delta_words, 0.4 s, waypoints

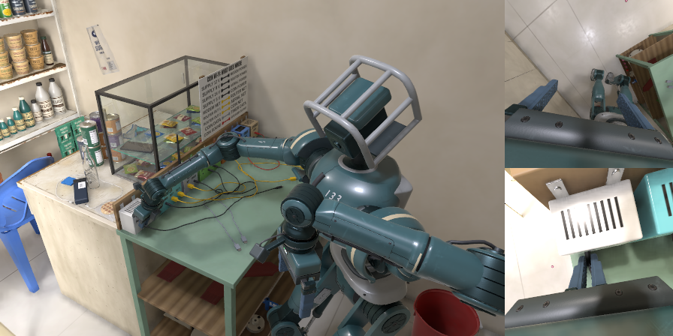R -394 973 1149, -36 91 21, 49 -1 87, 10. L 93 625 547, 0 100 0, -27 0 96, 110. Base. Camera 1800, 1 53 85, 100 -2 0

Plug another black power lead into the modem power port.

R right 0 tipaway 0 open 13 L left 1 away 1 tipaway 0 B500500500
